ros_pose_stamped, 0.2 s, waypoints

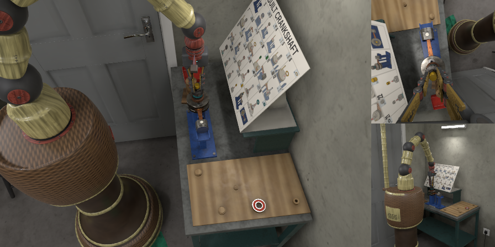R 588 -1 267, 0 0 -100, -91 41 0, 21. Base. Camera 302 -709 1096, 17 55 -82, 92 -39 -7
pose: {position: {x: 0.5883, y: -0.0006, z: 0.2669}, orientation: {x: 0.542, y: -0.840, z: 0.001, w: 0.003}}
gripper: {position: 0.0214}
base: {forward: 0.0000, left: 0.0000, turn_left: 0.000}

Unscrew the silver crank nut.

pose: {position: {x: 0.5881, y: -0.0008, z: 0.2670}, orientation: {x: 0.731, y: -0.682, z: -0.003, w: 0.003}}
gripper: {position: 0.0157}
base: {forward: 0.0001, left: 0.0000, turn_left: 0.000}
